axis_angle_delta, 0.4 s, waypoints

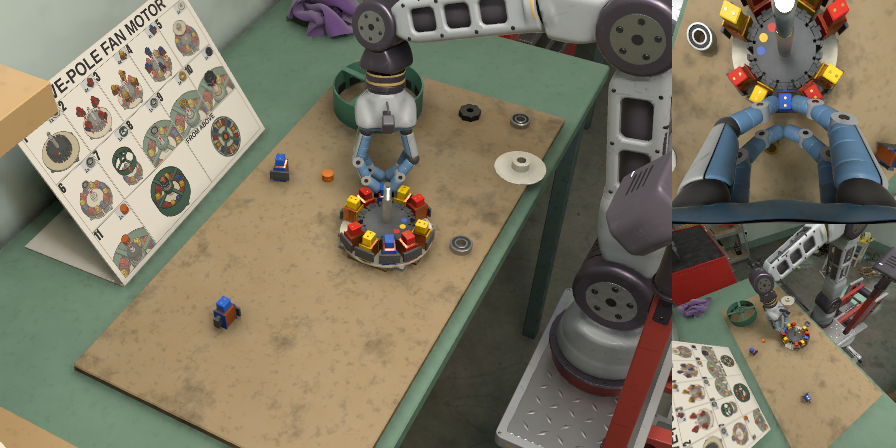R 698 41 67, -14 24 -96, 86 51 0, 10, tips 19 -11 147, 18 15 147, -18 6 144, -18 -7 144. Base. Camera 240 1013 1005, 35 -63 -70, -88 -48 -1

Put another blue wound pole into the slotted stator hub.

position: 2.1 -0.3 3.0; rotation: -0.84 -0.47 -0.28 4.1; gripper: 1.4; thumb: 0.0 -0.4 0.0; index: 0.0 0.3 0.0; middle: 0.0 0.4 0.1; ring: 0.0 -0.4 0.1
base: 0.0 0.0 0.0
